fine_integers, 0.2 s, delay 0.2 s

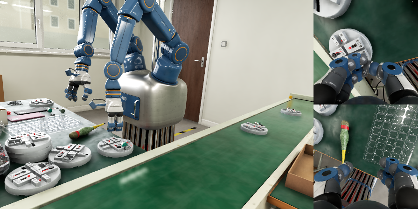R 463 -15 133, 27 27 -93, 31 -93 -18, 50, tips 0 -37 116, 15 36 117, -15 36 117. L 459 258 61, 8 19 -98, -40 -89 -20, 0, tips 0 7 107, 16 -6 110, -15 -6 111. Camera 929 907 360, -71 -66 -24, -69 72 8
46267,-1535,13253,-28474,-4222,-4512,5031,0,-3709,11620,1529,3583,11690,-1529,3582,11690,45901,25833,6148,-28739,6162,-584,0,0,706,10691,1572,-620,11036,-1529,-588,11070

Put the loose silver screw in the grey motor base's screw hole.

46265,-1526,13232,-28475,-4224,-4512,5074,0,-3700,11625,1529,3618,11698,-1529,3618,11697,46034,27971,6075,-29309,1787,-119,0,0,535,10575,1511,-462,10941,-1519,-478,10990
